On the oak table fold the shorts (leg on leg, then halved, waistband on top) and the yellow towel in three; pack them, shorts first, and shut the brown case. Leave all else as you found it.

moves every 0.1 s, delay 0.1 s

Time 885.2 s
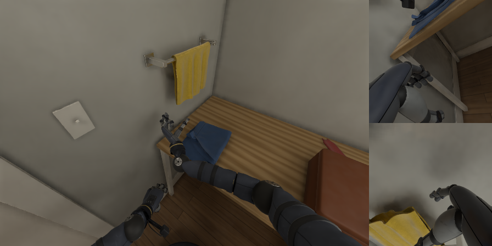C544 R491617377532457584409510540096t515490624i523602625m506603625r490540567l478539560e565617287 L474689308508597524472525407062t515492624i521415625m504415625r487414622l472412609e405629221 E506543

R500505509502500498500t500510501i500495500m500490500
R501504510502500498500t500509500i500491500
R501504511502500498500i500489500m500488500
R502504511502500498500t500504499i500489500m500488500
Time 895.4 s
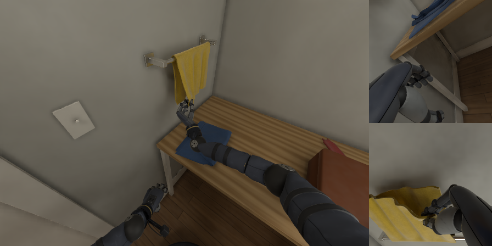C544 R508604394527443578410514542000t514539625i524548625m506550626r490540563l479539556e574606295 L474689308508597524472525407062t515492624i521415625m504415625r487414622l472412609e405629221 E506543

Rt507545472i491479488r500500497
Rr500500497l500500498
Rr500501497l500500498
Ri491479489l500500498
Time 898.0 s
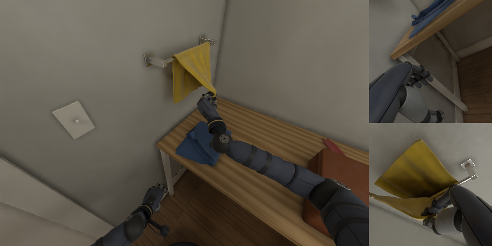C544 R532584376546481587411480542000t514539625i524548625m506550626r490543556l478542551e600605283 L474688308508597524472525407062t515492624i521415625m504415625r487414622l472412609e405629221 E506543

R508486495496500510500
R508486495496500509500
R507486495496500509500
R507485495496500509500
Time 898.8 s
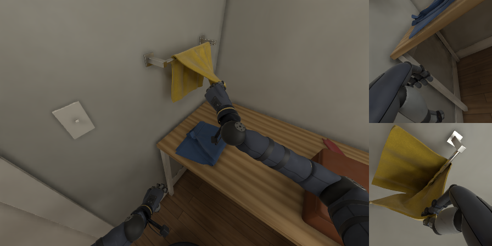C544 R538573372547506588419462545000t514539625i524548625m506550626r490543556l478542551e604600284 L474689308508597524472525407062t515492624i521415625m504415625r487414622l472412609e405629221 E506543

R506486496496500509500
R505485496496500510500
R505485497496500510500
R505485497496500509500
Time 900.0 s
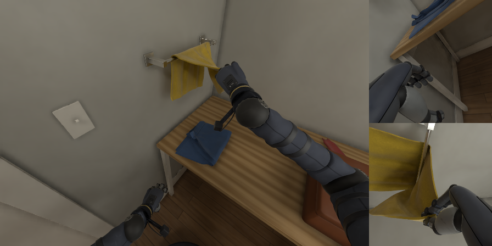C544 R543562369542529586432448551000t514540625i524548625m506550626r490543556l478542551e605594287 L474688308508597524472525407062t515492624i521415625m504415625r487414622l472412609e405629221 E506543

hold
R501499500
hold
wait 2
R502494499499500504500
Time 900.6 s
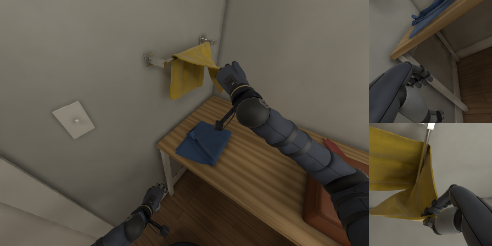C544 R543561370542529586432448551000t514540625i524548625m506550626r490543556l478542551e606594287 L474688308508597524472525407062t515492624i521415625m504415625r487414622l472412609e405629221 E506543

R504488498497500508500
R505484497496500509500
R505484497495500509500
R504484497495500510500
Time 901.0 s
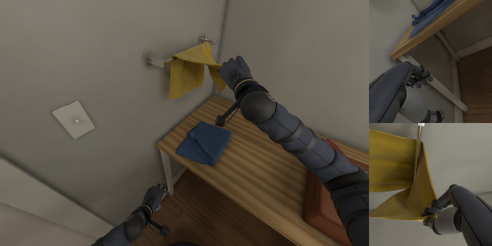C544 R544557369539537584437443554000t514540625i524548625m506550626r490543556l478542551e605591289 L474688308508597524472525407062t515492624i521415625m504415625r487414622l472412609e405629221 E506543

R504484497496500510500t508545473
R505485497496500509500
R506484497496500509500
R505484497496500510500
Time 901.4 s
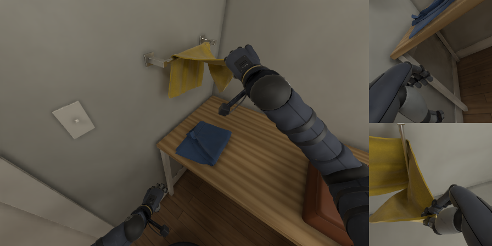C544 R546551368533548582445439557000t514540625i524548625m506550626r490543556l478542551e604588291 L474688308508597524472525407062t515492624i521415625m504415625r487414622l472412609e405629221 E506543

R505484498495500510500
R504484498495500509500
R504484498496500509500
R505483498496500509500
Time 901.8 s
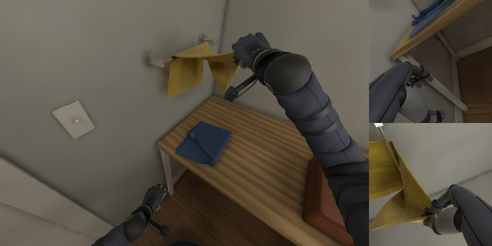C544 R548544367525557578454436562000t514540625i524547625m506550626r490543556l478542551e603585293 L474688308508597524472525407062t515492624i521415625m504415625r487414622l472412609e405629221 E506543

R505484498496500509500
R505484498496500510500
R504484498496500510500
R504483498496500509500
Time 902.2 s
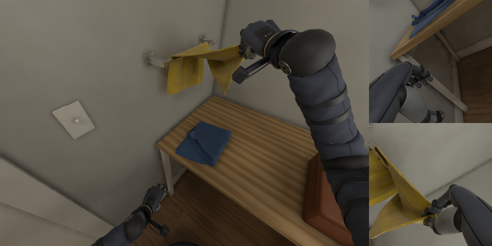C544 R549538366516565574463434565000t514540625i524547625m506550626r490543556l478542551e601581296 L474688308508597524472525407062t515492624i521415625m504415625r487414622l472412609e405629221 E506543

R504483498496500509500
R504484498495500509500
R504483498495500509500e498485505
R504483498496500510500
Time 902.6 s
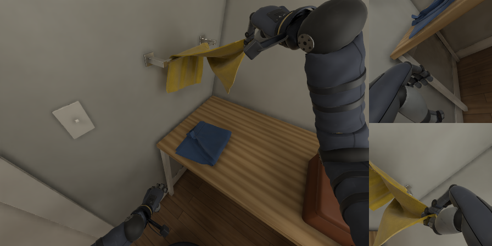C544 R550531365507571570472435570000t514540625i524547625m506550626r490543556l478542551e599576298 L474688308508597524472525407062t515492624i521415625m504415625r487414622l472412609e405629221 E506543

R504483499496500510500
R504484499496500509500
R503484499496500509500
R503483499496500509500
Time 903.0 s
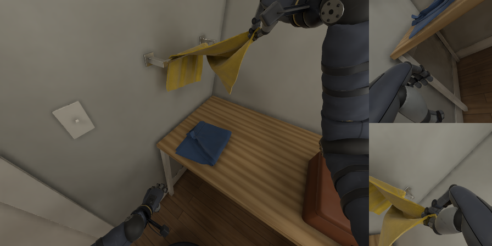C544 R552524364497576565481436574000t514540625i524547625m506550626r490543556l478542551e598571300 L474688308508597524472525407062t515492624i521415625m504415625r487414622l472412609e405629221 E506543

R503483499496500509500
R503485499496500509500
R502487499497500508500
R501491500498501505500
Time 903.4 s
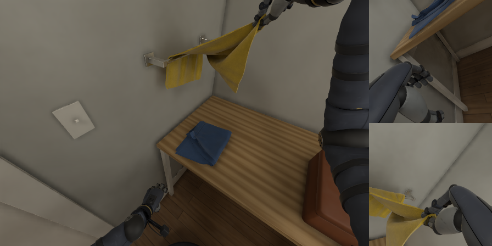C544 R552518364486579560489438578000t513540625i524547625m506550626r490543556l478542551e595566302 L474688308508597524472525407062t515492624i521415625m504415625r487414622l472412609e405629221 E506543

R501494500498501503500
hold
hold
hold
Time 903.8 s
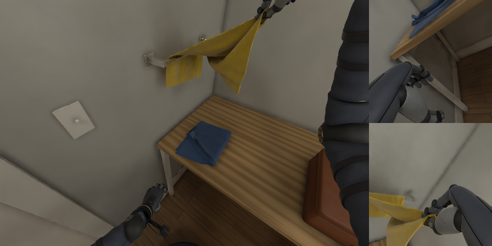C544 R553516364484579559492440579000t513540625i524547625m506550626r490543556l478542551e595564302 L474688308508597524472525407062t515492624i521415625m504415625r487414622l472412609e405629221 E506543

hold
hold
hold
hold
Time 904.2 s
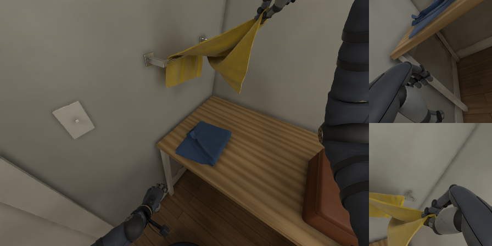C544 R553516364484579559492440579000t513540625i524547625m506550626r490543556l478542551e595565302 L474688308508597524472525407062t515492624i521415625m504415625r487414622l472412609e405629221 E506543

hold
hold
hold
hold
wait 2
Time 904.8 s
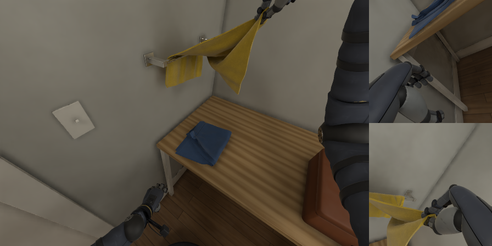C544 R553516364484579559492440579000t513540625i524547625m506550626r490543556l478542551e595565302 L474688308508597524472525407062t515492624i521415625m504415625r487414622l472412609e405629221 E506543

hold
hold
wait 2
B500500496
B500500485
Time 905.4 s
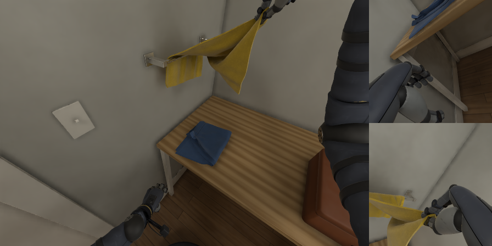C544 R553516364484579559492440579000t513540625i524547625m506550626r490543556l478542551e595565302 L474688308508597524472525407062t515492624i521415625m504415625r487414622l472412609e405629221 E506543

B500500468
R502500499 B500500453
R504500498 L502500500 B500500441
B501500433
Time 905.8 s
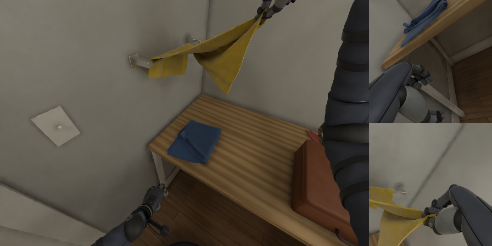C544 R553516364484579559492440579000t514540625i524547625m506550626r490543556l478542551e595565302 L474689308508597524472525407062t515492624i521415625m504415625r487414622l472412609e405629221 E506543

R502499499 B501500429
B501500429
B500500434
B501500444
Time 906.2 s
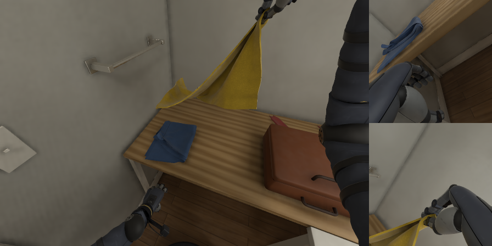C544 R553516364484579559492440579000t514540625i524547625m506549626r490543556l478542551e595565302 L474689308508597524472525407062t515492624i521415625m504415625r487414622l472412609e405629221 E506543

R499499499 B501500457
B501500472
R497500501 L499500500 B501500488
R496500500 L498500500
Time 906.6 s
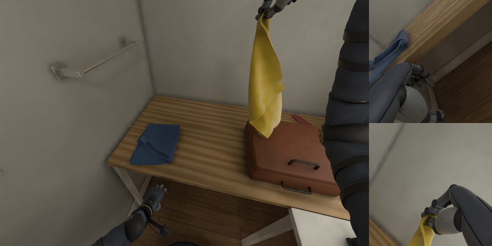C544 R553516364483579559492439579000t514540625i524547625m506549626r490543556l478542551e595565302 L474688308508597524472525407062t515492624i521415625m504415625r487414622l472412609e405629221 E506543

hold
L499500500
hold
hold
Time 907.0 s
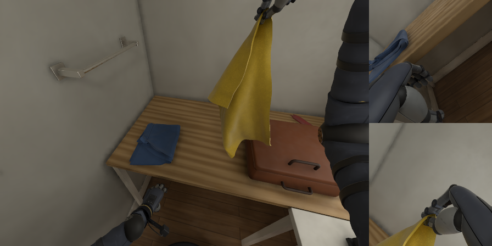C544 R553516364484579559492440579000t514540625i524547625m506549626r490543556l478542551e595565302 L474689308508597524472525407062t515492624i521415625m504415625r487414622l472412609e405629221 E506543

hold
hold
hold
hold
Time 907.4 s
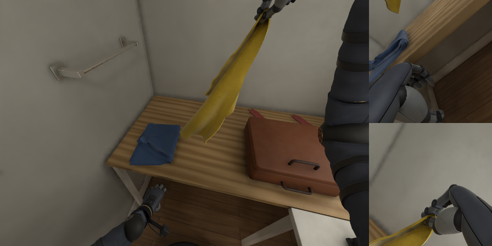C544 R553516364484579559492440579000t514540625i524547625m506549626r490543556l478542551e595565302 L474688308508597524472525407062t515492624i521415625m504415625r487414622l472412609e405629221 E506543

hold
hold
hold
hold
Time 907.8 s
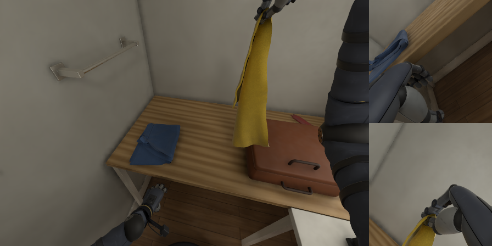C544 R553516364484579559492440579000t514540625i524547625m506549626r490543556l478542551e595565302 L474688308508597524472525407062t515492624i521415625m504415625r487414622l472412609e405629221 E506543

hold
hold
hold
hold
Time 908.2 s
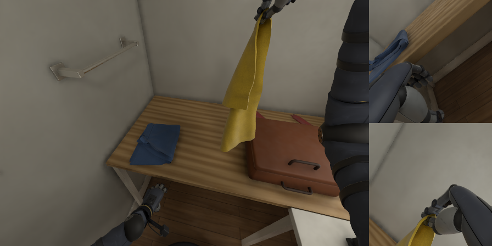C544 R553516364484579559492440579000t514540625i524547625m506549626r490543556l478542551e595565302 L474688308508597524472525407062t515492624i521415625m504415625r487414622l472412609e405629221 E506543

hold
hold
hold
hold
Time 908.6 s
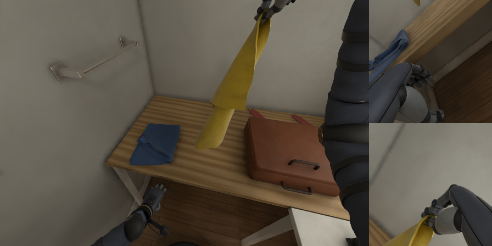C544 R553516364484579559492440579000t514540625i524547625m506549626r490543556l478542551e595565302 L474688308508597524472525407062t515492624i521415625m504415625r487414622l472412609e405629221 E506543

hold
hold
hold
hold
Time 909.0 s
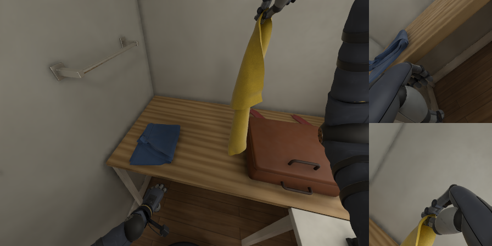C544 R553516364484579559492440579000t514540625i524547625m506549626r490543556l478542551e595565302 L474688308508597524472525407062t515492624i521415625m504415625r487414622l472412609e405629221 E506543

hold
hold
hold
hold
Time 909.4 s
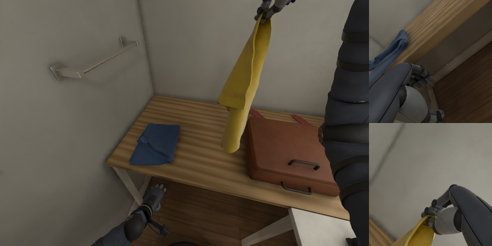C544 R553516364484579559492440579000t514540625i524547625m506549626r490543556l478542551e595565302 L474688308508597524472525407062t515492624i521415625m504415625r487414622l472412609e405629221 E506543

hold
hold
hold
hold
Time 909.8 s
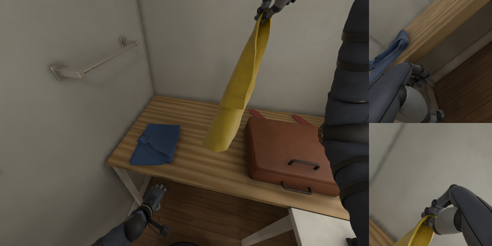C544 R553516364484579559492440579000t514540625i524547625m506549626r490543556l478542551e595565302 L474688308508597524472525407062t515492624i521415625m504415625r487414622l472412609e405629221 E506543

hold
hold
hold
hold
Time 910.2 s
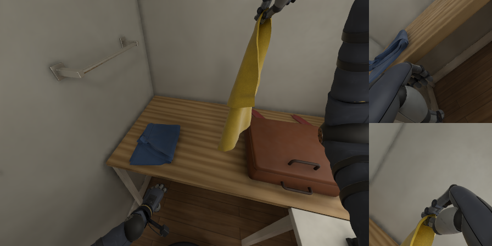C544 R553516364484579559492440579000t514540625i524547625m506549626r490543556l478542551e595565302 L474688308508597524472525407062t515492624i521415625m504415625r487414622l472412609e405629221 E506543

hold
hold
hold
hold
